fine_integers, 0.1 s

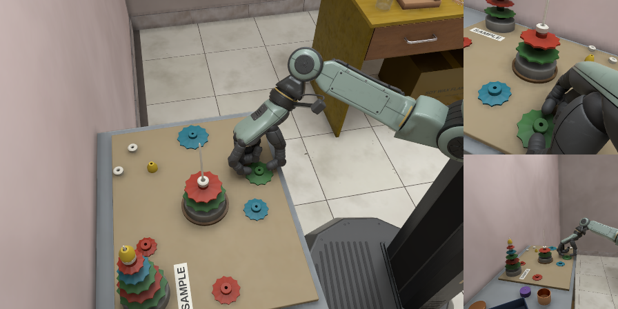R 444 -17 20, -9 39 -92, 98 21 0, 19, tips 22 29 129, 23 83 131, 8 53 90, -14 49 80. Camera 518 529 782, -1 -62 -79, -100 2 0
44442,-1690,1975,-17531,-21778,-3615,1922,2245,2935,12890,2284,8260,13065,759,5273,8964,-1359,4853,7953

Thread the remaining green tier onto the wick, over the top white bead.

44492,-1585,1523,-17550,-21830,-3680,1367,2239,3336,12887,2334,7769,13065,739,5247,8912,-1358,4869,7895
